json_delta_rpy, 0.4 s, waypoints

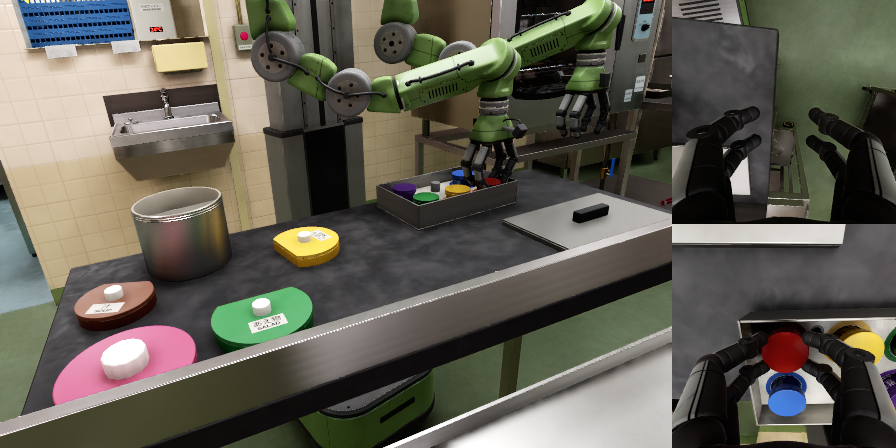R 390 146 55, 0 0 -100, -15 -99 0, 35, tips 19 -24 146, 18 27 145, -18 28 145, -18 -25 145. L 427 441 124, 0 0 -100, 14 99 0, 54, tips 19 35 147, 18 -35 146, -18 -35 146, -18 36 147. Base. Camera 996 -657 376, -78 49 -39, 56 83 -7

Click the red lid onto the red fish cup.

{"right": {"position": {"x": -2.4, "y": -1.8, "z": -0.4}, "rotation": {"roll": 0.0, "pitch": 0.1, "yaw": -0.6}, "grip": 0.31, "thumb": {"thumb_x": -0.5, "thumb_y": -1.1, "thumb_z": 0.0}, "index": {"index_x": 0.0, "index_y": 2.6, "index_z": 0.4}, "middle": {"middle_x": 0.0, "middle_y": 2.5, "middle_z": 0.3}, "ring": {"ring_x": 0.0, "ring_y": -1.3, "ring_z": 0.2}}, "left": {"position": {"x": 0.0, "y": -0.1, "z": 0.8}, "rotation": {"roll": -0.4, "pitch": -0.3, "yaw": 0.0}, "middle": {"middle_x": 0.0, "middle_y": 0.1, "middle_z": 0.1}, "ring": {"ring_x": 0.0, "ring_y": 0.0, "ring_z": -0.1}}}
